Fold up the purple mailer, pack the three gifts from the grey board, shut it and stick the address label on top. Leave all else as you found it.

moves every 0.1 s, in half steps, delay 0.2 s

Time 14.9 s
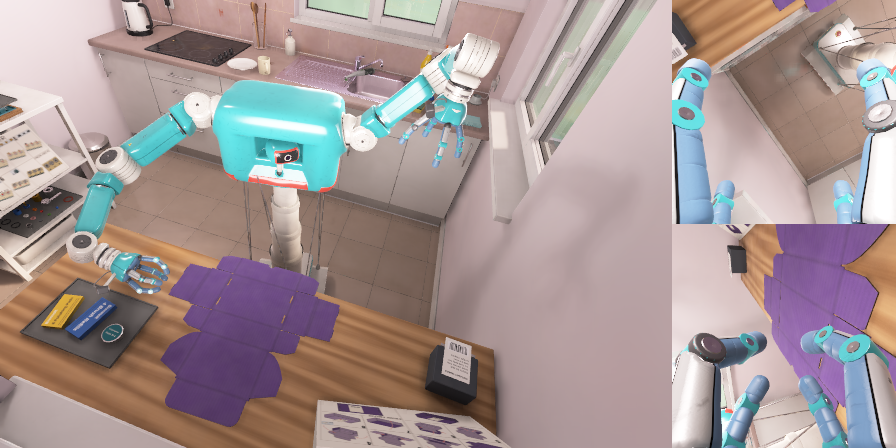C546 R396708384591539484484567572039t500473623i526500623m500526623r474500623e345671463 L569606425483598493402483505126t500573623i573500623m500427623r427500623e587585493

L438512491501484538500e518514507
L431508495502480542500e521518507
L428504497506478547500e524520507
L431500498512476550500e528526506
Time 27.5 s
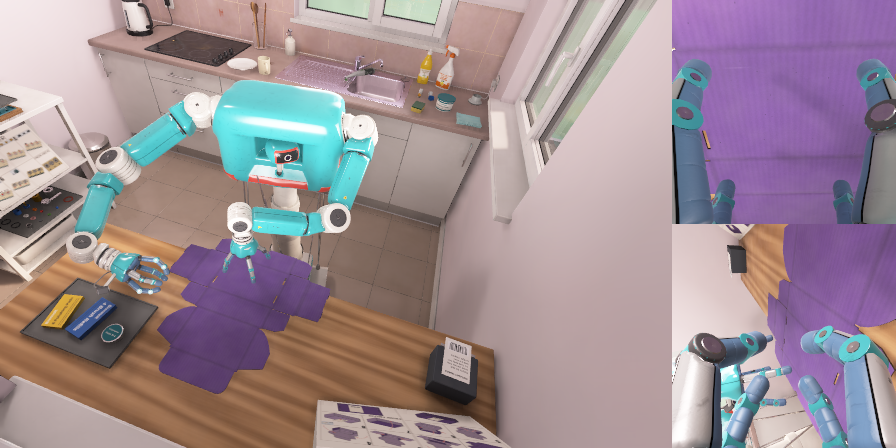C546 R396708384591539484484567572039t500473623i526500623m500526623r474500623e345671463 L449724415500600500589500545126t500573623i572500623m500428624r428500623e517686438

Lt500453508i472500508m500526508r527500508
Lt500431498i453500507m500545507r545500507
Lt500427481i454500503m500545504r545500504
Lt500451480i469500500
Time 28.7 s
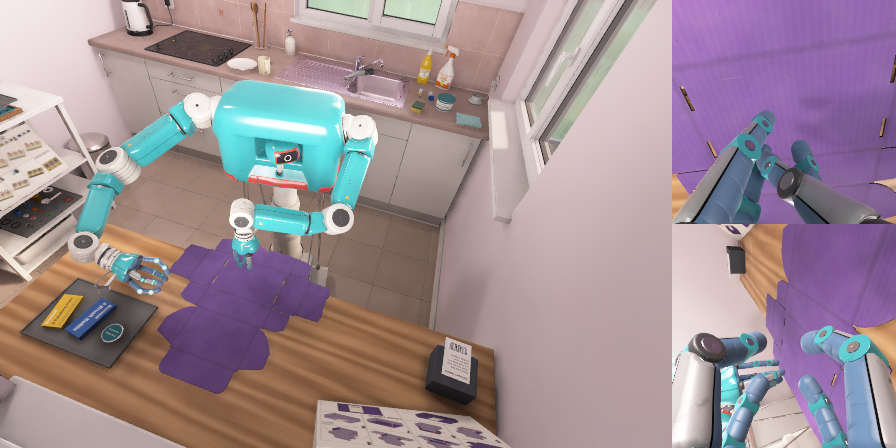C546 R396710385590539482484570570039t500473623i526500623m500526623r474500623e343672465 L451725418500599488597503524000t500481614i518500631m500475632r482500631e522684435

R496514510490502504500 L519506537472560497500t500496496
R496514510489502503500 L519504534472558497500t500496497m500504499
R496512510489502503500 L519504534472558497500t500497497
R496510510489502503500 L519506534473558498500t500495495m500504499
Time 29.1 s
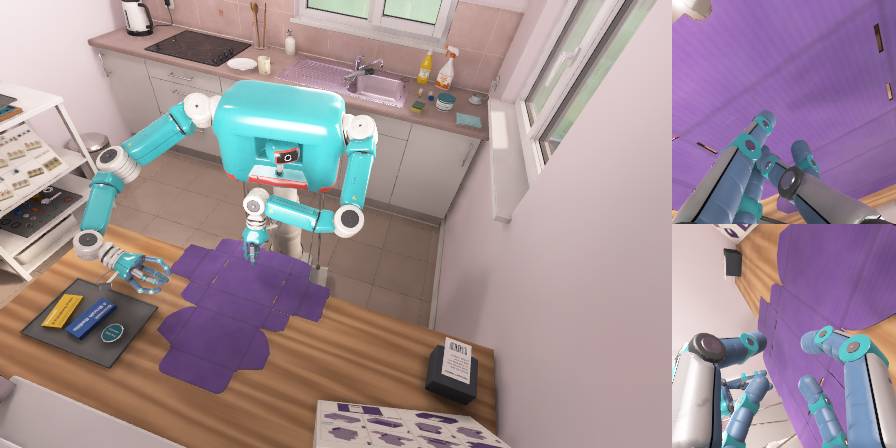C546 R395712386589540478483574565039t500473623i526500623m500526623r474500623e342673468 L454726425493595470599502484000t500481614i518500631m500474632r482500631e528684434

R497512511491502503500 L519506534473556498500t500498498m500507498
R497512511491504503500 L519506534472558497500t500497498
R497512511489502503500 L519506534472558497500e541492496
R496512510489502503500 L521506533472558500500m500507498e545492498
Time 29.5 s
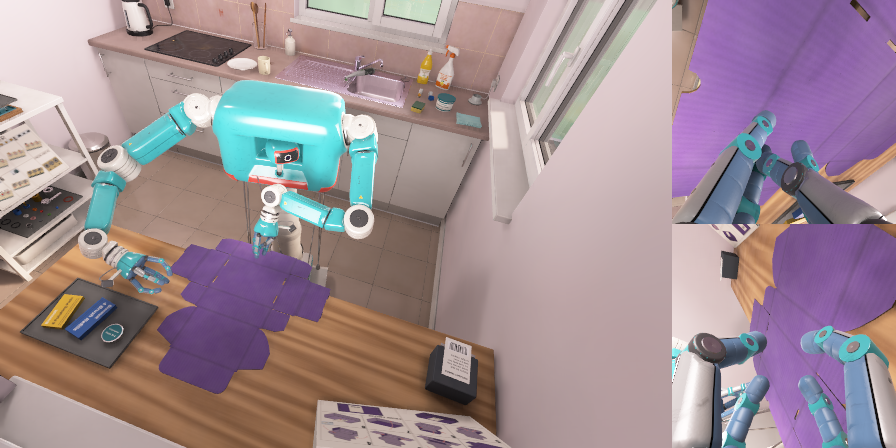C546 R394716388587540472483579559039t500473623i526500623m500526623r474500623e339676473 L459728432476586455579490439000t500481614i518500631m500477631r482500631e539681431

R496512510490502504500 L521506533473558498500t500498497m500504499e543484495
R496512510490502504500 L518508527477548497500t500497497m500504500
R496512510490502501500 L508516514487524498500t500495495
R496510510493502501500 L501526504
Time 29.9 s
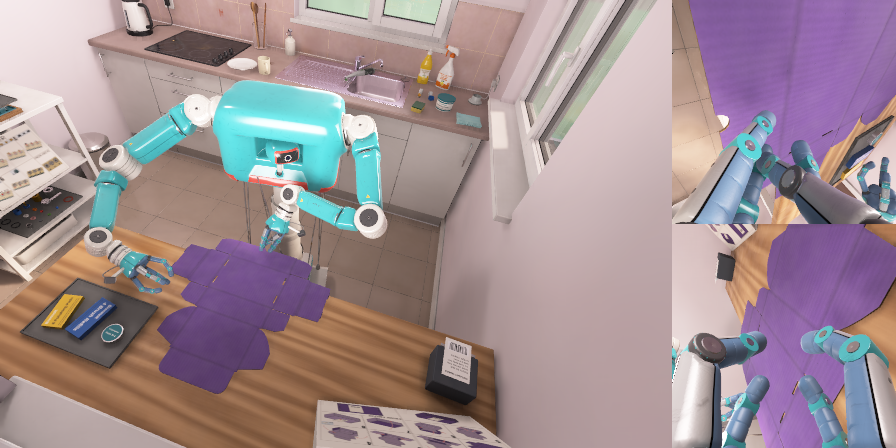C546 R393719390586540468481582553039t500473623i526500623m500526623r474500623e338678476 L462729438460578452550475417000t500481614i518500631m500477631r482500631e546679431

R499504504496502501500 L500530503t500494494
L500528500500500500500t500495495m500505499
L500528500t500495494
L500526500t500497496
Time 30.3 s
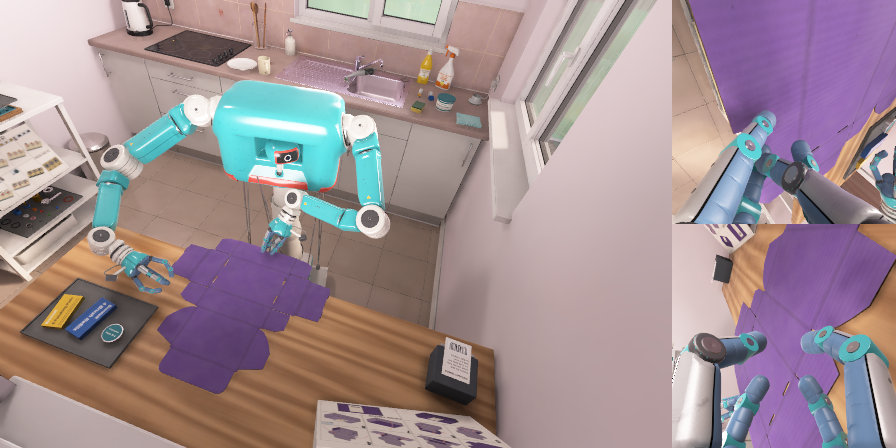C546 R392721391585539465481585550039t500473623i526500623m500526623r474500623e338679479 L463735439457577452545472415000t500480613i518500631m500475632r482500631e549681432

R500498503 L499528499t500494494i501500500
L499528496t500497497
L497528494t500496496m500504499
L497522494t500497497
